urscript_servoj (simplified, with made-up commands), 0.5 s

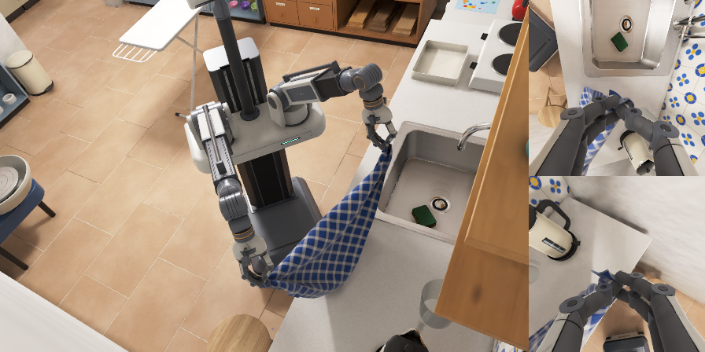R joints 0 112 263 0 -81 101, 813 -162 1240, 51 1 -86, -15 -98 -10, 0, tips 0 -3 145, 12 6 146, -12 3 145. L joints 21 126 103 0 -107 -156, 519 352 1273, 30 11 -95, 66 69 29, 0, tips 0 7 145, 12 -4 146, -12 -4 147. Torso joints 689. Camera 1329 -107 2336, -62 4 -78, 28 94 -17
right: servoj([-0.0080, 1.9483, 0.263, 0.0046, -1.4063, 1.7554])
right: rq_move(255)
right: set_thumb([0.000, -0.003, 0.145])
right: set_index([0.012, 0.006, 0.146])
right: set_middle([-0.012, 0.003, 0.145])
left: servoj([0.3715, 2.1986, 0.103, 0.0015, -1.8728, -2.7293])
left: rq_move(255)
left: set_thumb([0.000, 0.007, 0.145])
left: set_index([0.012, -0.004, 0.146])
left: set_middle([-0.012, -0.004, 0.147])
set_torso([0.689])

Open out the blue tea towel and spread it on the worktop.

right: servoj([0.1172, 2.0300, 0.264, 0.0010, -1.6801, 1.6355])
right: rq_move(254)
right: set_thumb([0.000, 0.025, 0.126])
right: set_index([0.012, -0.016, 0.134])
right: set_middle([-0.012, -0.017, 0.134])
left: servoj([0.2437, 2.3000, 0.041, 0.0070, -1.9649, -2.5975])
left: set_thumb([0.000, -0.021, 0.126])
left: set_index([0.012, 0.019, 0.133])
left: set_middle([-0.012, 0.021, 0.133])
